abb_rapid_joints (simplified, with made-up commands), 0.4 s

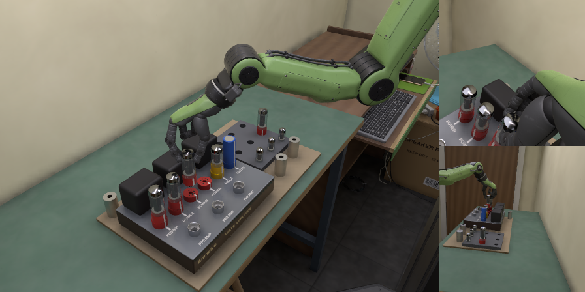R joints 13 5 95 -69 31, 573 -190 185, 11 23 -97, 90 -44 0, 21, tips 14 28 124, 24 64 125, 6 64 125, -10 44 55. Torso joints 912. Base. Camera 635 435 653, -17 -80 -58, -98 21 -1
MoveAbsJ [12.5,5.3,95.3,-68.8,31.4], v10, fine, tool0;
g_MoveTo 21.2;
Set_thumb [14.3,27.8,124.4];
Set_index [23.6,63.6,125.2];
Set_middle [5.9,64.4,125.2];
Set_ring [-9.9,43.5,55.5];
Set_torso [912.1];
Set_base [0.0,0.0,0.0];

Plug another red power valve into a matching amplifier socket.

MoveAbsJ [11.9,5.1,92.2,-65.0,31.3], v60, fine, tool0;
g_MoveTo 6.2;
Set_thumb [16.3,43.8,119.4];
Set_index [22.4,55.9,123.0];
Set_middle [5.7,56.4,122.2];
Set_ring [-9.9,43.6,55.5];
